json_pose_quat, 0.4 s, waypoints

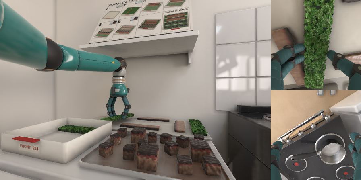R 389 -204 1169, 0 0 -100, 0 100 0, 126, tips 0 -75 146, 12 74 147, -12 74 147. L 535 562 890, 0 0 -100, 23 -97 0, 43, tips 0 30 145, 12 -30 146, -12 -30 146. Base. Head 46 0. Camera 161 64 1008, 70 72 0, 72 -70 0
{"right": {"position": [0.389, -0.204, 1.169], "rotation": [0.002, 0.002, 1.000, 0.002], "gripper": 0.126, "thumb": [0.000, -0.075, 0.146], "index": [0.012, 0.074, 0.147], "middle": [-0.012, 0.074, 0.147]}, "left": {"position": [0.535, 0.562, 0.890], "rotation": [0.001, -0.993, -0.114, 0.002], "gripper": 0.043, "thumb": [0.000, 0.030, 0.145], "index": [0.012, -0.030, 0.146], "middle": [-0.012, -0.030, 0.146]}, "base": [0.000, 0.000, 0.000], "head": [0.801, 0.000]}

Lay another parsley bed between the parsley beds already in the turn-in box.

{"left": {"position": [0.512, 0.564, 0.893], "rotation": [0.009, -0.980, 0.198, -0.005], "gripper": 0.028, "thumb": [0.000, 0.024, 0.143], "index": [0.012, -0.024, 0.145], "middle": [-0.012, -0.024, 0.145]}, "head": [0.801, 0.002]}
